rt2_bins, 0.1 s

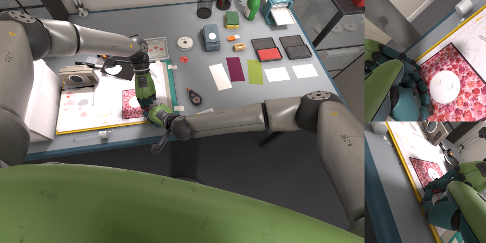R 370 175 -2, 17 10 -98, 46 87 17, 0, tips 32 78 94, 29 110 120, 6 40 64, -10 38 59, -22 37 55. L 447 257 -2, -2 -1 -100, 93 36 -2, 0, tips 17 -37 106, 18 -57 108, 7 -45 72, -10 -40 65, -22 -40 57. Camera 107 13 681, 39 9 -92, 23 -97 0

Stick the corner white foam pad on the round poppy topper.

0 128 128 128 128 128 128 255 128 128 128 128 128 128 128 128 128 128 128 128 128 128 128 128 128 128 128 128 128 248 128 128 128 128 128 128 128 128 128 128 128 128 128 128 128
